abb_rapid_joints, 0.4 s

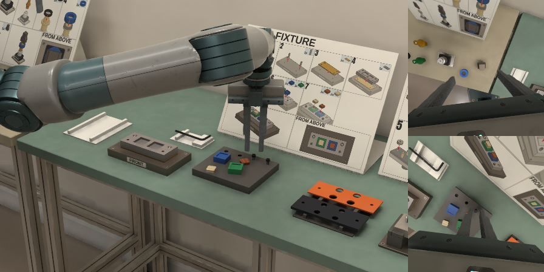R joints 25 111 -39 103 106 -74 -5, 366 -681 58, 0 0 -100, 9 -100 0, 22. L joints 114 11 -90 64 -70 104 -125, 672 37 284, 0 0 -100, 0 -100 0, 128. Torso joints 580. Camera -1098 -820 817, 88 16 -45, 17 -98 -1
T_ROB_R: MoveAbsJ [24.9,110.5,-39.3,103.4,105.7,-73.8,-5.1], vmax, fine, tool0;
T_ROB_R: g_MoveTo 21.7;
T_ROB_L: MoveAbsJ [114.4,10.8,-90.4,63.8,-70.0,104.0,-124.7], vmax, fine, tool0;
T_ROB_L: g_MoveTo 128.0;
Set_torso [580.1];

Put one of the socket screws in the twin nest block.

T_ROB_R: MoveAbsJ [24.8,110.0,-40.9,103.7,104.8,-72.1,-4.8], vmax, fine, tool0;
